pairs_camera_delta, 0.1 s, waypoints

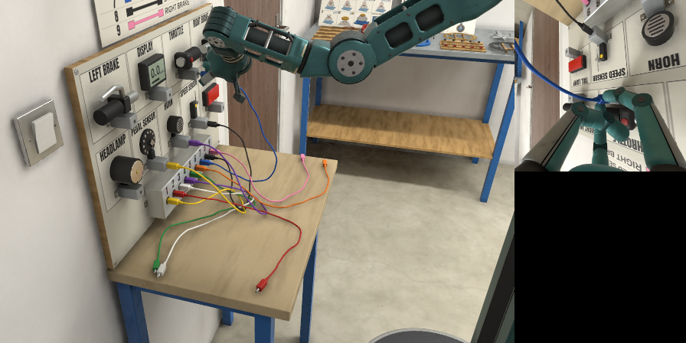R -118 -244 1159, -47 11 88, -86 -30 -42, 21, tips 0 28 103, 12 7 149, -12 7 149. Base. Camera 1511, 0 -87 -50

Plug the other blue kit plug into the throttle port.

position x=-16 y=-2 z=+5 rotation rx=+0.1 ry=-0.6 rz=+0.3 grip=-15 thumb thumb_x=+0 thumb_y=+0 thumb_z=+0 index index_x=-12 index_y=-8 index_z=-8 middle middle_x=+13 middle_y=-8 middle_z=-8 | base forward=+0 left=+0 turn_left=+0.0
